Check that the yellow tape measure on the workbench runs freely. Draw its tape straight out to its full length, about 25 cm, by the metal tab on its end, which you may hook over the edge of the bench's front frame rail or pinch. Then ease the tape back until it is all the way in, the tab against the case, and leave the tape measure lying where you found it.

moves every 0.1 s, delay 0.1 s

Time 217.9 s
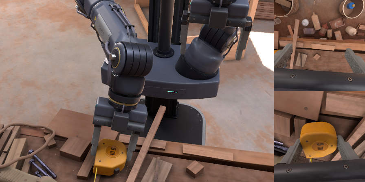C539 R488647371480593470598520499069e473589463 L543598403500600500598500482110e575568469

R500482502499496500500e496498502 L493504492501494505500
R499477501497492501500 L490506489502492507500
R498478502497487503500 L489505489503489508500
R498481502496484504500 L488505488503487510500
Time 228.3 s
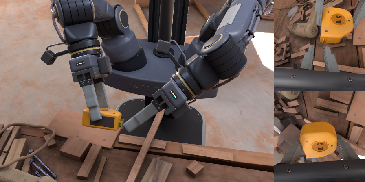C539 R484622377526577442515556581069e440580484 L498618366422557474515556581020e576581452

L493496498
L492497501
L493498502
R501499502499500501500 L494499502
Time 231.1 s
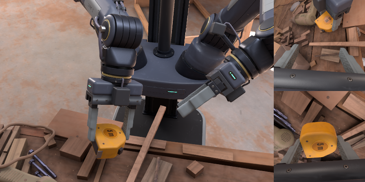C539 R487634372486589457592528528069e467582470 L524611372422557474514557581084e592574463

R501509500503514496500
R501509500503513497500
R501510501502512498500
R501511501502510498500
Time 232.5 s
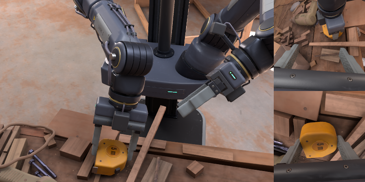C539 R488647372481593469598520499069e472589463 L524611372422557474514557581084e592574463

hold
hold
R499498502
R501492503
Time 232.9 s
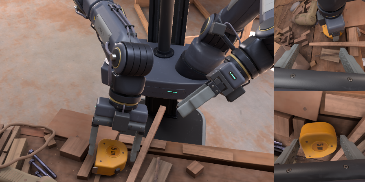C539 R488647372481593469598520499084e472589463 L524611372422557474514557581084e592574463

R502484505
R504476507
R504470508
R504464508
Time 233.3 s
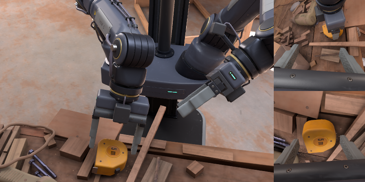C539 R490639374481593469598520499084e473586466 L524611372422557474514557581084e592574463

R504462507
R503469506
R502477505
R501487504
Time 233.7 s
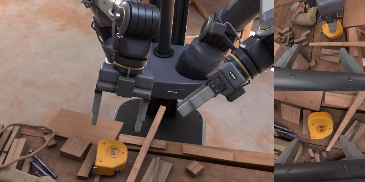C539 R491625376481593469598520499084e476584467 L524611372422557474514557581084e592574463

R500496502
hold
hold
hold
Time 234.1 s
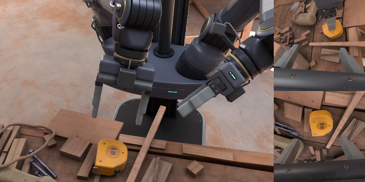C539 R491623377481593469598520499084e476584467 L524611372422557474514557581084e592574463

hold
hold
hold
hold
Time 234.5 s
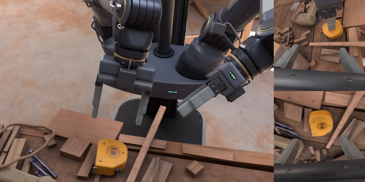C539 R491623377481593469598520499084e476584467 L524611372422557474514557581084e592574463

hold
hold
hold
hold
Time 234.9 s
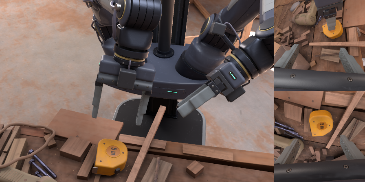C539 R491623377481593469598520499084e476584467 L524611372422557474514557581084e592574463

done
